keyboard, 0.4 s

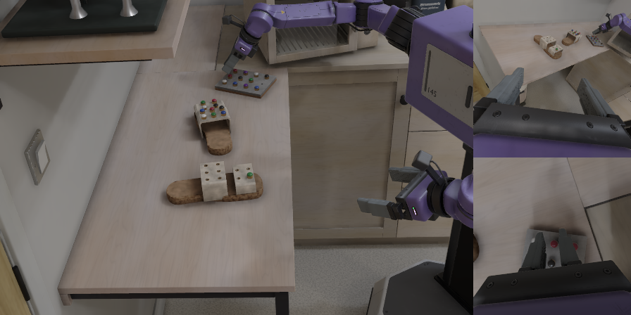R -97 964 1808, -57 82 10, 17 0 99, 26. L 221 769 908, -64 38 66, 69 -9 72, 94. Camera 1024, -4 59 80, 100 7 0

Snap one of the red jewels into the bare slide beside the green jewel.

R> f8
